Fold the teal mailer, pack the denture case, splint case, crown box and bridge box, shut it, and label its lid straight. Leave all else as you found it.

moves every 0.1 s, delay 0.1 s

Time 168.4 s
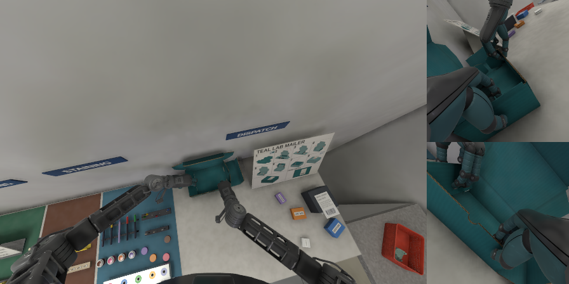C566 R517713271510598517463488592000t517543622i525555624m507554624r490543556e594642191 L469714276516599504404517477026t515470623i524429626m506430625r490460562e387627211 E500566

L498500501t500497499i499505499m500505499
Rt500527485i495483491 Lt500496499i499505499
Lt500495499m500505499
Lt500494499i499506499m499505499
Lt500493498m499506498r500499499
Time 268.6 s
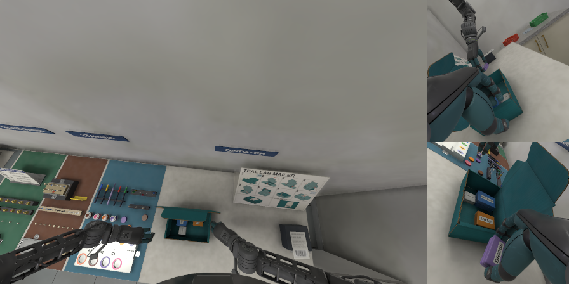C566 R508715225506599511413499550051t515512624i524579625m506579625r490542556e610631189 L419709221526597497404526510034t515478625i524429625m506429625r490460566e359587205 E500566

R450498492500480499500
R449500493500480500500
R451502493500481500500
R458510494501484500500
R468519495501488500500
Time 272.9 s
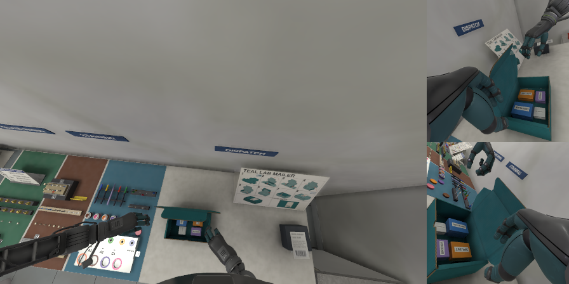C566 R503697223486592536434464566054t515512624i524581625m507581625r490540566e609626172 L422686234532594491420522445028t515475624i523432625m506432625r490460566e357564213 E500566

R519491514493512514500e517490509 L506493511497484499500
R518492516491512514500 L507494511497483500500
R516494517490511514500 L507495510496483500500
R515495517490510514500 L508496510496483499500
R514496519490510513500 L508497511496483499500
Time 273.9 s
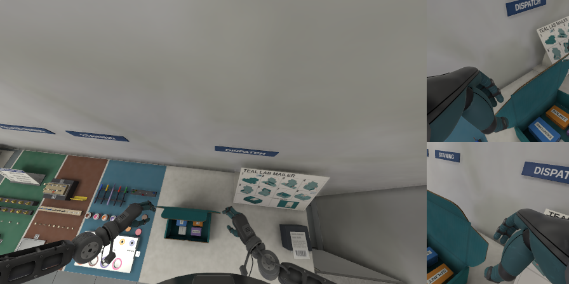C566 R518691240452586519483470594054t515512624i524581625m507581625r490540566e621617180 L430681245537593498465512407028t515475624i523432625m506432625r490460566e357565210 E500566

R507504526489509514500 L511504511496483499500
R506506528489509513500e500505512 L511505511496484500500
R504508530488509513500 L507504507498490500500
R502508529489508512500 L503502503499496500500
R500506519493505508500
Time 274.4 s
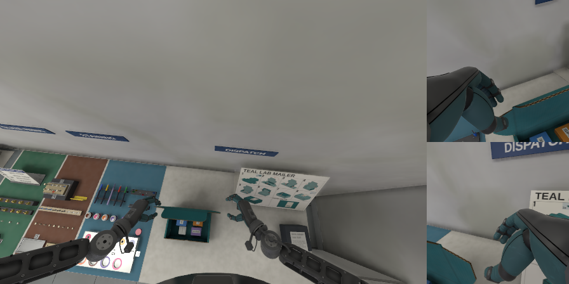C566 R521693253435575512504488599054t515512624i524581625m507581625r490540566e622619185 L436683251538592502490506401028t515475624i523432625m506432625r490460566e357573209 E500566

hold
hold
R500500499500500500500
R500500500
L501502500t500499500
L505511500t500493499i500502500m500503499r500500499
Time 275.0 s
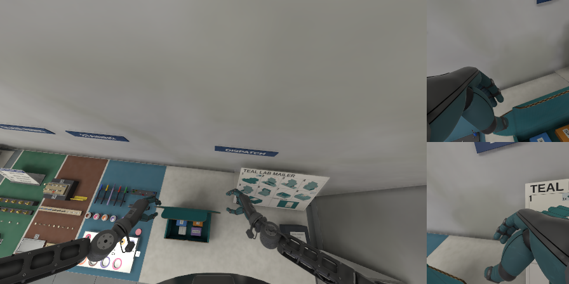C566 R521695258430571510509495599054t515512624i524581625m507581625r490540566e621621187 L436684251538593502491506401028t515475624i523432625m506432625r490460566e357573209 E500566

L510521501499501500500t500495500i500504500m500505500r500500499
L512525501t500495500i500504500r500500499
L510522501t500497500i500504500m500504500r500500501
L506514500i500504500m500504500r500500501
Lt500497499i500501500m500502499
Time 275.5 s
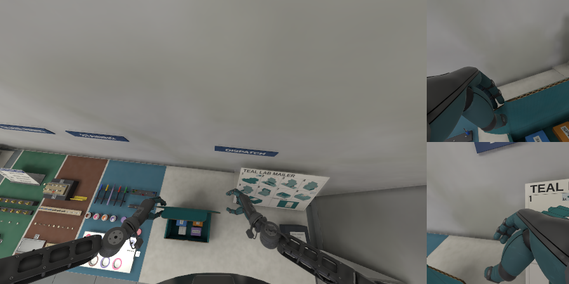C566 R521695258430571510509495599054t515512624i524581625m507581625r490540566e621621187 L440692251538592501490505401017t515469624i523436625m506437625r490460566e359584209 E500566

Lt501484495i499507498m500507497r500500498
Lt500497499i500502499m500502499r500500499
Lt501490496i499506498m500506498r500500498
Lt499509503i501501501m500501502r500500501
Li501500502
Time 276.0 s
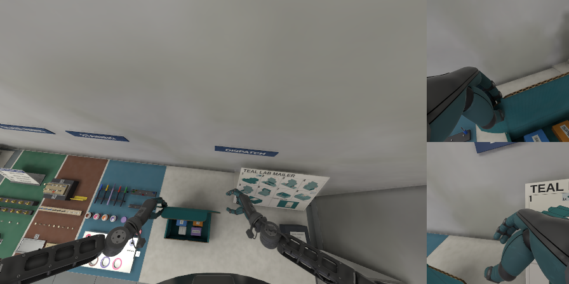C566 R521695258430571510509495599054t515512624i524581625m507581625r490540566e621621187 L441694251538593501490505401003t516460622i523441624m506442623r490460565e359586209 E500566

Li501500502m500496502
L500500500499500500500i500504501
Li500506500
Lt500501500i500507500
Lt501485496i498507497m500508497r500500499
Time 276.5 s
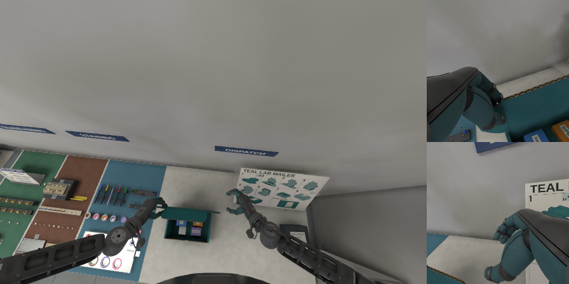C566 R521695258430571510509495599054t515512624i524581625m507581625r490540566e621621187 L440694251538593500490504401011t515468625i524445626m506440626r490460566e359586209 E500566

Lt503471489i497512494m499514494r500500497
Lt505463482i496515491m499518491
Lt504470484i496517490m499512493r500500497
R498502500 Lt504470484i496519490m498513493r500500497
R487511500499500500500
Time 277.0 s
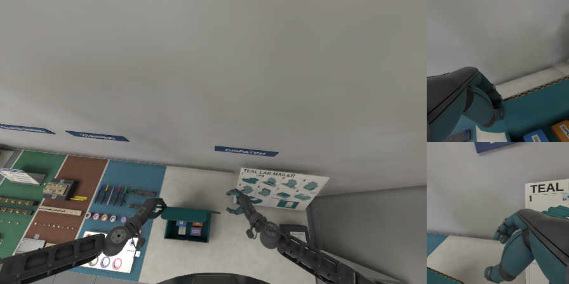C566 R521695258430571510509495599054t515512624i524581625m507581625r490540566e621621187 L440694251538593500490504401000t515459623i521447625m508447623r490460563e359586209 E500566

R474521500 Lr500500497
R471523496e474523499 Lt506470484r500499497
R478518489499500500500
R487510482 Lr500499497
R490505476
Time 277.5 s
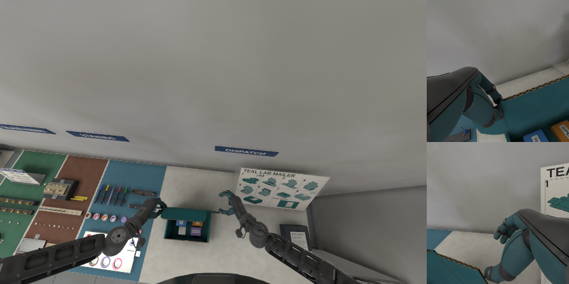C566 R511703256430571510509496599054t515512624i524581625m507581625r490540566e611630186 L440694251538593500490504401000t514459623i522447625m502448623r490459558e359586209 E500566

R488502474
R484501477 Lt505470484r500499499
R479501483
R476501488t501500500
R476500494e484510498
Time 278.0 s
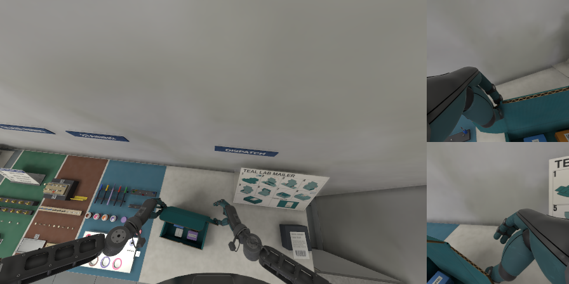C566 R503705245430571509509496600053t514513624i524581625m507581625r490540566e605631178 L441694251538593500490504401000t513460623i522448624m501447623r490458556e359586209 E500566

R477499498t501505500i500495500m500495500e485510502 Lm504513492r500499500
R482500502e488509503
R486500503t500505500i500495500m500495500e490507503
R488500505t500504500i500495500m500495500e491506504
R489500505t500504500i500495500m500495500e492506504
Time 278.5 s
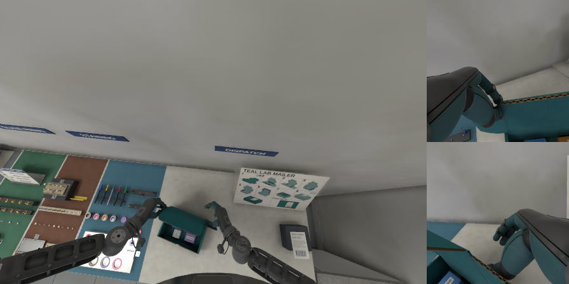C566 R493705244430571509509496600044t515518624i524576626m507576625r490540566e598635178 L440694251538593500490504401000t513460623i522449624m501447623r490457556e359586209 E500566

R489500505i500495500m500495500e492506504 Lt505470484m504514492
R491500504t500504500i500494500m500495500e493505504
R494499503t500504500i500494500m500495500e495503503
Rt500504500i500494500m500495500e498501501
Rt500504500i500494500m500495500
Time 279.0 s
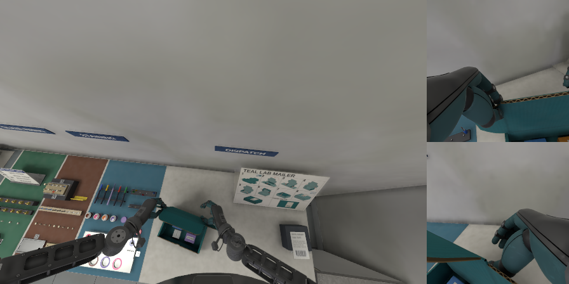C566 R488704247430571509509496599030t515523624i524568626m506568625r490540566e595638180 L440694251538593500490504401000t513459623i522449624m504447623r490457556e359586209 E500566

Rt500504500i500494500m500495500
R500500500t500504500i500494500m500495500
Rt500504500i500494500m500495500
Rt500504500i500494500m500495500
Rt500505500i500494500m500495500
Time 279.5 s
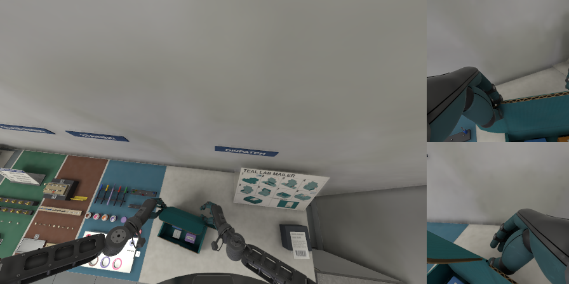C566 R488704247430571509509496599016t515528624i524559626m506561625r490540566e595638180 L440694251538593500490504401000t513459623i522449624m504447623r490457556e359586209 E500566

Rt500505500i500494500m500495500
Rt500505500i500495499m500495500
Rt500505500m500495500
Rt500505500m500496500
Rt500505500
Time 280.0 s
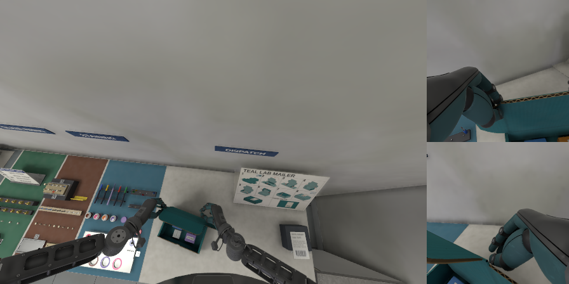C566 R488704247430571509509496599001t515535624i524550625m507553625r490540566e595638180 L440694251538593500490504401000t513459623i522449624m504447623r490457556e359586209 E500566

Rt500505500
Ri500501501
Rt500509497i498496499m499495498r500500499
Rt502522490i497489495m499489494r500500497
Rt504532483i495483492m498484491
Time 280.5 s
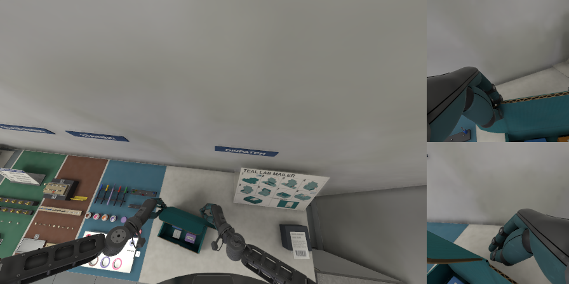C566 R488704247430571509509496599000t515541625i524551626m506551625r490540566e595638180 L440694251538593500490504401000t513459623i522449624m504447623r490457556e359586209 E500566

Rt503526487i496487494m498488493r500500497 Lt504477490i498514494m501512493
Rt502516493i497492497m497493496r500500497 Lt501492497i499505498m501504498
Rt501506497i499496499m498498499r500500497 Lt500501500i500499500m500499500
Rt500499499i501499499m499502500r500500497 Lt500503500i498496500m500497500
Ri500499499r500501497 Lt500504500i499495500m499495500
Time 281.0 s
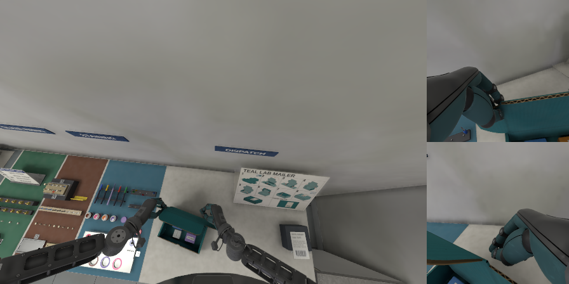C566 R488704247430571509509496599000t515544623i524551626m505548624r490540561e595638180 L441694251538593500490504401000t513461623i523448625m504445624r490457556e359586209 E500566

Lt501511501i500486501m500488501r500502504
Ri500499500r500501500 Lt502510501i500488501m502488502r500503506
Lm502494502r500503507
Rm500499500r500500502 Li501497500m502499500r500501506
Lm501501500r500500504
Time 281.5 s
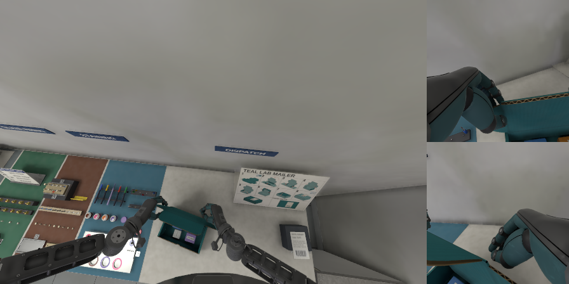C566 R488704247430571509509496599000t515542623i524551625m505550624r490542559e595638180 L440694251538593500490504401024t514472624i523435625m505433625r490460561e359586209 E500566

hold
Rt500502500 Lr500500501
R501500500500502500500 L499498500r500500501
R507500501500508500500t500498500i500502500m500504500r500499502 L494487499
R513499502500514500500t500491501i501510501m501511501r500499504 L489477497500499499500
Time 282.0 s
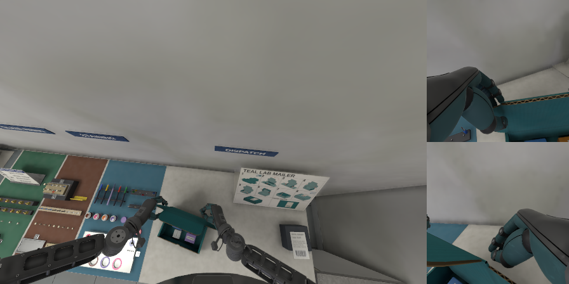C566 R488704247430571511511496599000t515542623i524551626m505550625r490541560e594638180 L440693251538593500490504401025t515473624i524434625m506434625r490460566e359586209 E500566

R516498502500516500500t500486501i501512501m501514501r500499505 L487477487499496496500
R517498502500515500500t500493501i499507500m501507501 L489486476498493493500
R517499501500510500500t500486500i499514499m500514500r500500502e502495491 L493501465496493491500
R516500500t500481500i499520499m500520500 L498513461493494491500
R517500500500501500500 L506524465491498494500
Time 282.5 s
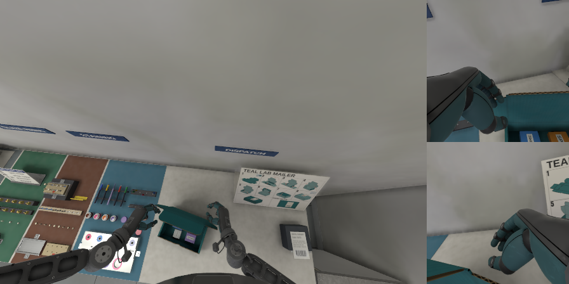C566 R497704248434571526533497594024t515527624i524566626m506567626r490540566e591635171 L435687240547589500498500400025t515473624i524434625m506434625r490460566e357574209 E500566

R517500499i500511500 L513531471489502497500
R516500499 L519536479489505501500
R515500498 L521539486488506503500
R514500495 L524540493488507504500
R512500493 L525539497489507505500
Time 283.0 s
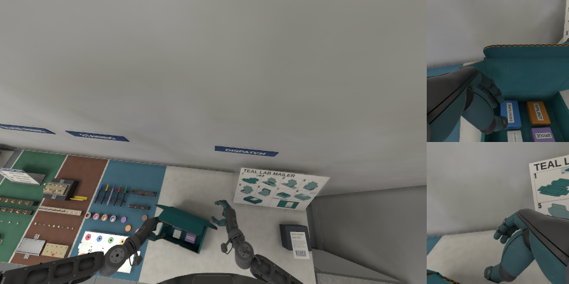C566 R505704247434571526533497594054t515512624i524581625m506582626r490540566e598632170 L443704228547586481494481402025t515473624i524434625m506434625r490460566e359588206 E500566

R509500492 L524537501491506504500
R508501490 L520536503493505504500
R508501489 L514532505
R507500489 L509527506
R505500493 L504520505
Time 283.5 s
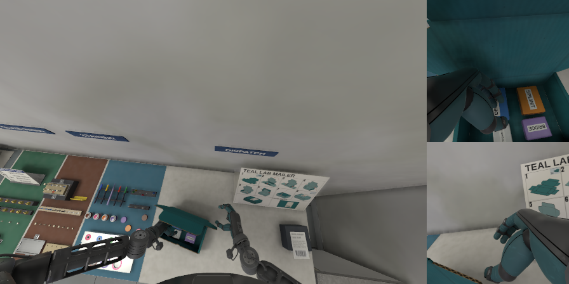C566 R510704242434571526533497594054t515512624i524581625m506582626r490540566e602628168 L453722228540585467487469406025t515473624i524434625m506434625r490460566e367608210 E500566

L502515505
L501508503
hold
Lm501498501
hold
R499500499
R497500496501500500500 L500503500m500497501
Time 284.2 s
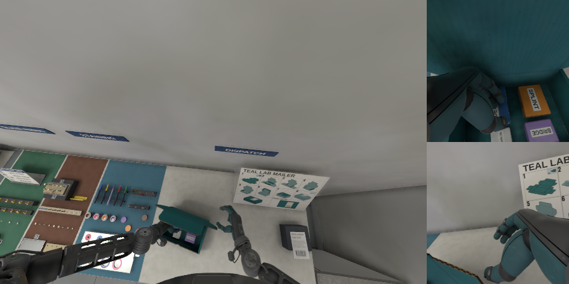C566 R510704241434571526533497594054t515512624i524581626m506582626r490540566e603627168 L454727230540585467488469406024t515473624i524434625m506435625r490460566e371613211 E500566

R494499491502501499500 L500505500
R492499486504501499500 L500506500m500496502
R491499482504500499500 L500506499m500494503
R490500480504500499500 L500506499m500492504
R488501480504500498500 Lm500490505
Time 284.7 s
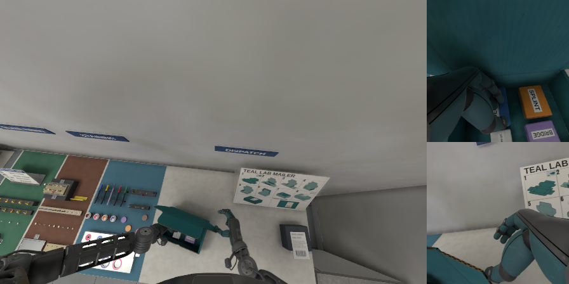C566 R508704236435570529534492594054t514512624i524581625m506582626r490540566e601627165 L454728230540586467487470405022t515473624i524434625m507439622r490460566e371613211 E500566

R485501481503500499500 L499505497m500488505
R484502485503500499500 Lm499486506
R488501490t503497501 Lm499484506
Rt503496501 Lm499483507
Lm500482507
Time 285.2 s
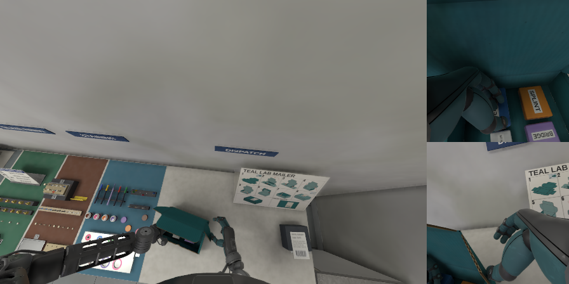C566 R501704229437570533533486593051t513515624i524581626m506582626r490540566e596628163 L454728231540586468488470405021t515473624i524434625m506440622r490460566e371614211 E500566

Rt504495501 Lm500481507
Rt504494501 Lm500480507
Rt504494500 Lm500479507
Rt504494500 Lm500477507
Lm500476507
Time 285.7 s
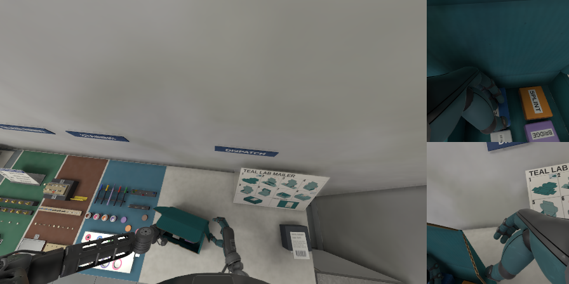C566 R501704229437570533533486593053t514514625i524581625m506582626r490540566e596628163 L454728230540586468488470405022t515473624i524434625m506439623r490460566e371613211 E500566

Lm500475507
Lm500474507
Rt503495500 Lm500473507
Lm500472506
Lm500472506
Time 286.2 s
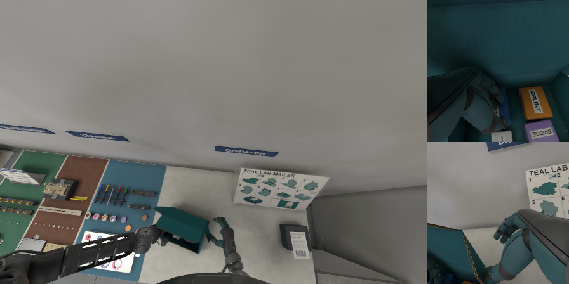C566 R501704229437570533533486593054t515512625i524581626m506582626r490540566e596628163 L454728230540586468488470405022t515473624i524434625m506438624r490460566e371613211 E500566

Lm500471506
Lm500471506
Lm500470506
hold
Rt503496499 Lm500470506
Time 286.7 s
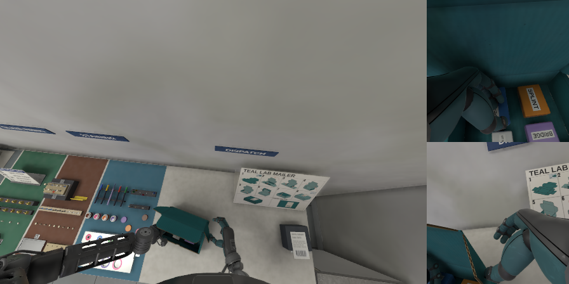C566 R501704229437570533533486593055t515512625i524581626m506582626r490540566e596628163 L454727230540586467488470405023t515473624i524434625m506437624r490460566e371613211 E500566

Lm500469506
hold
R495500499t502497500
R486501498500500500500 Lm499468506
R478501498
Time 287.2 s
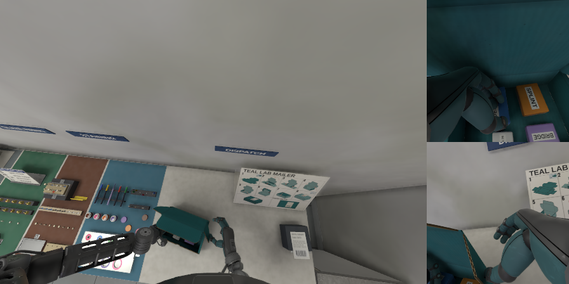C566 R501704228437570533533486593055t515511624i524581625m506582626r490540566e595629163 L454727230540586467488470405023t515473624i524434625m506437624r490460566e371613211 E500566

R476501501498499501500t502498501
R478500504497499501500t501505501i500495500m500495500 Lm499468505
R483499507496500501500t500505501 Lm499467505
R488499508497500501500t500505500i500495500m500495500
R491499508t500504500i500495500m500495500
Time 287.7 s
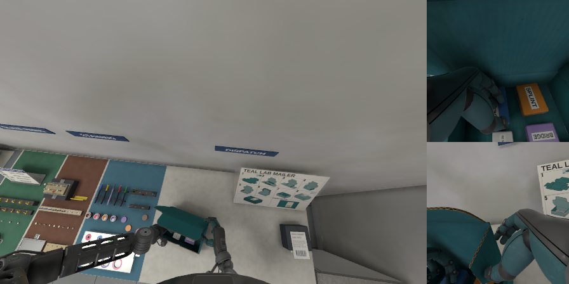C566 R490705229436571530532490594049t515514624i524578626m506578626r490540566e587632162 L454727230540586467488470405024t515473624i524434625m506435624r490460566e371613211 E500566

R492500508499500501500t501504500i500494500m500495500 Lm500468505
R492500508t501504500i500495500m500495500
R493500508499501500500t501498500i500494500m500495500
R492500508499501500500i500494500m500495500
R493500506499500500500i500494500m500494500
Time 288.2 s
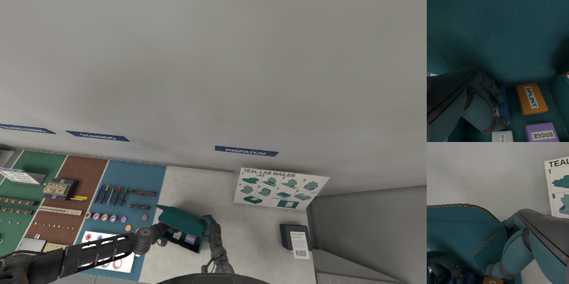C566 R486705232435570528533492594037t514518624i524570626m506571626r490540566e583633163 L454727230540586467488470405024t515473624i524434625m506435624r490460566e371613210 E500566

R497500504i500494500m500494500
Ri500494500m500494500 Lm499469506
Ri500494500m500494500
Ri500494500m500494500 Lm499470506
Ri500499499m500494499
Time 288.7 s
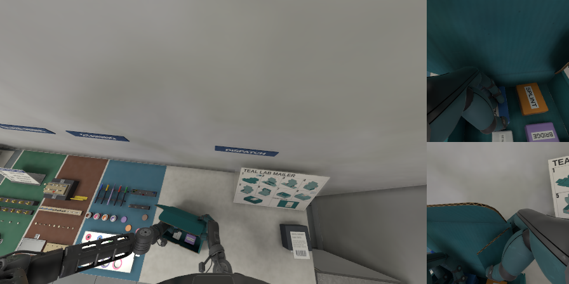C566 R484704234435571528533493594032t513514624i524561626m506562626r490540566e581634163 L454727230540586467488470405024t515473624i524434625m506435624r490460566e371613210 E500566

Rt502504500i499498499m500499499
Rt503518498i498493497m500495497r500500499
Rt504532493i497486495m499489494r500500497
Rt505540487i497480492m499483491
Rt503529489m499484491r500500497
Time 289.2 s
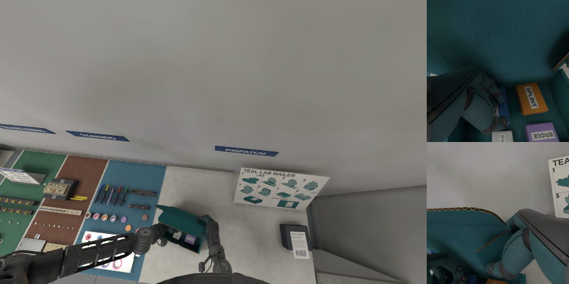C566 R484705234435571528533493594016t515525623i523556624m506557624r490540565e581634163 L454727230540586467488470405024t515473624i524434625m506435624r490460566e371613210 E500566

Rt501522491i496482493m498483492r500500497 Lm500471506
Rt501523491
Rt501525490i494482493m499483492r500500497
Rt501520493i496486494m498487494r500501497
Rt500517494i497489495m499490495
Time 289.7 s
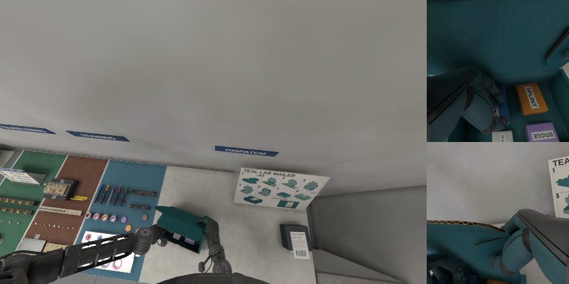C566 R484704234435571528533493594002t515532623i523549624m507550623r490540560e581634163 L454727230540586467488470405024t515473624i524434625m506435624r490460566e371613210 E500566

Rt501519493i498488494m499489494r500501498 Lm499471506
R501501500499500500500t501523491i497487493m497488493r500501498 L499504500
R501502502498500501500t500519493i497489495m497490494 L496494498m499472506
R501503503496500501500t500522492i494492497m500490494r500501499 L492483495
R501504504496500501500t501526490i494490496m499488493 L488477494501500500500
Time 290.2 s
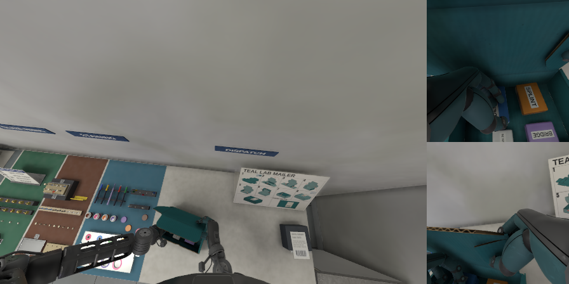C566 R484705234434571527533495594002t515530623i525547624m506549623r490542556e581634163 L454726229540586467488470406028t515473624i524434625m506428627r490460566e370612210 E500566

R501506504495500501500t501529488i496486493m499487492 L483475493503499500500t500508500i500492500m500493498
R501508504495500501500i497485492m500486492 L470477497508499500500m501512497
R501509504496500501500 L460481502511498499500m501517496
R500508503t505531486 L459485506512499496500m500515497
L465487508511500493500
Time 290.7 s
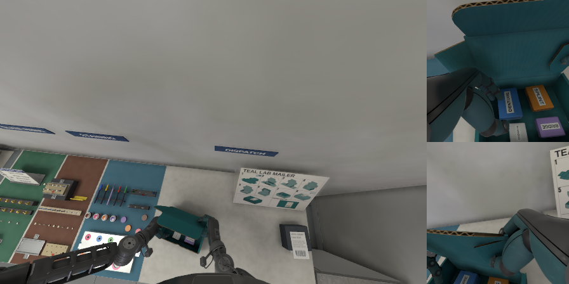C566 R484705235432570521532503595002t514530623i523546624m506548623r490543556e581634163 L442715228540588476489479403043t515480624i524426625m506418627r490460566e363598206 E500566

L467488510510501492500
L469488513509502491500m500501500
L471488515509503489500
L473487518509505487500
L473486520509508486500
